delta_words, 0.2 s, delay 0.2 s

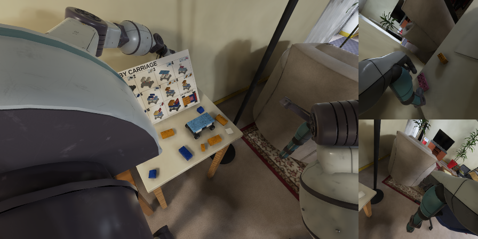R 382 457 247, 0 100 0, 85 0 52, 119, tips 21 -14 152, 30 130 154, 6 130 155. L -31 681 949, -4 96 27, -96 4 -27, 33, tips 23 -21 137, 24 -95 138, 9 -54 93. Base. Head 58 53. Camera 1457, 0 80 60, 100 0 0

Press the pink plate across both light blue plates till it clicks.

R down 1i500500500m500500500 L right 1 down 15 tipnear 2 cw 1 close 1t500500499i500500500m500500500 B500500500
